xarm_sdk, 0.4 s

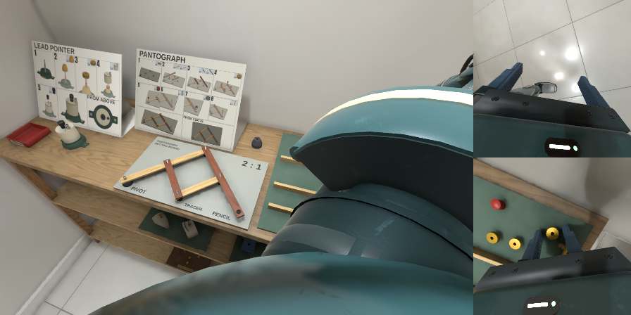R 152 -758 867, 25 -15 -96, -52 -85 -1, 40. L 200 254 547, -31 47 -82, 92 -6 -39, 110. Base. Head -48 46. Camera 83 -60 1426, 46 -52 -72, -75 -66 0
right.set_servo_cartesian([152.1, -758.4, 867.4, -179.6, -17.2, -31.8])
right.set_gripper_position(308)
left.set_servo_cartesian([200.2, 254.2, 547.1, -154.9, -24.6, 75.0])
left.set_gripper_position(850)
base.move(0.0, 0.0, 0.0)
head.move(-48.5, 46.4)

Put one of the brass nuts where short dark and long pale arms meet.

right.set_servo_cartesian([152.0, -758.9, 864.6, -180.2, -17.1, -31.6])
right.set_gripper_position(0)
left.set_servo_cartesian([200.3, 254.4, 547.1, -154.9, -24.7, 75.0])
base.move(-0.1, 0.0, 0.0)
